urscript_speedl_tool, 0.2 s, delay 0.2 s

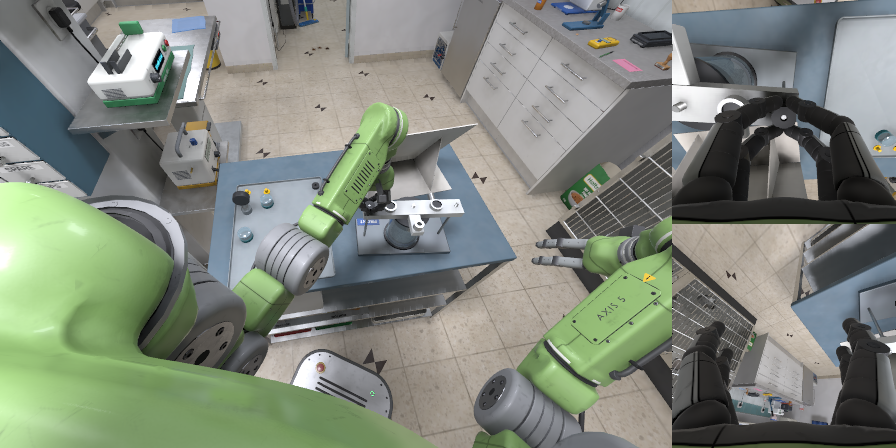R 503 486 214, 30 90 32, -90 15 42, 126, tips 18 -74 147, 18 74 147, -18 74 147, -18 -74 147. L 93 574 433, 0 100 0, -100 0 -8, 3, tips 19 9 145, 18 -10 146, -18 -8 145, -18 8 145. Base. Head 23 57. Camera 766, 0 84 54, 100 0 0

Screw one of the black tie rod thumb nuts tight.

speedl(in_tool([0.000, 0.000, 0.000, 0.00, 0.00, 0.00]), a=5) # right
rq_move(0) # right
set_thumb([0.000, 0.000, 0.000]) # right
set_index([0.000, 0.000, 0.000]) # right
set_middle([0.000, 0.000, 0.000]) # right
set_ring([0.000, 0.000, 0.000]) # right
speedl(in_tool([0.001, 0.004, -0.001, 0.00, 0.00, 2.07]), a=5) # left
rq_move(255) # left
set_thumb([0.000, 0.000, 0.000]) # left
set_index([0.000, 0.000, 0.000]) # left
set_middle([0.000, 0.000, 0.000]) # left
set_ring([0.000, 0.000, 0.000]) # left
set_base([0.000, 0.000, 0.00])
set_head([0.00, 0.00])
